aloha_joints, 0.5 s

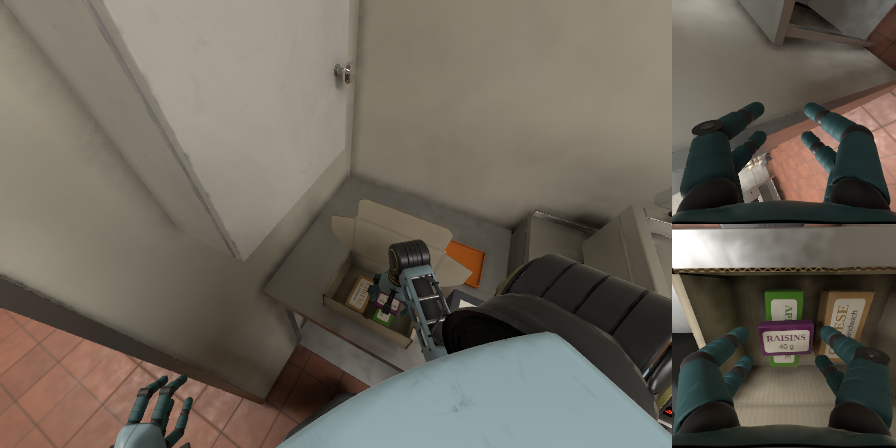R joints -22 -7 19 122 1 -99 -50, 280 -316 83, 1 0 -100, 86 50 0, 72, tips 19 -44 131, 19 45 131, -19 45 131, -19 -44 131. L joints -23 78 -43 133 -47 -31 96, 332 200 156, 72 -38 -58, -51 26 -82, 40, tips 19 28 131, 19 -28 131, -19 -28 131, -19 28 131. Torso joints 858. Base. Head -31 50. Camera 117 -39 754, 54 -33 -77, -52 -85 0
[-0.409, 1.356, -0.754, 2.313, -0.827, -0.541, 1.673, 0.36, 0.019, 0.028, 0.131, 0.019, -0.028, 0.131, -0.019, -0.028, 0.131, -0.019, 0.028, 0.131, -0.388, -0.126, 0.332, 2.137, 0.015, -1.723, -0.881, 0.65, 0.019, -0.044, 0.131, 0.019, 0.045, 0.131, -0.019, 0.045, 0.131, -0.019, -0.044, 0.131, 0.858, 0.000, 0.000, 0.000, -0.549, 0.881]

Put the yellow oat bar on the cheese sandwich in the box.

[-0.409, 1.357, -0.754, 2.313, -0.827, -0.542, 1.674, 0.36, 0.019, 0.028, 0.131, 0.019, -0.029, 0.131, -0.019, -0.029, 0.131, -0.019, 0.029, 0.131, -0.581, -0.153, 0.619, 2.399, 0.229, -1.828, -1.007, 0.44, 0.019, -0.032, 0.131, 0.019, 0.031, 0.131, -0.019, 0.032, 0.131, -0.019, -0.031, 0.131, 0.858, 0.000, 0.000, 0.000, -0.547, 0.880]
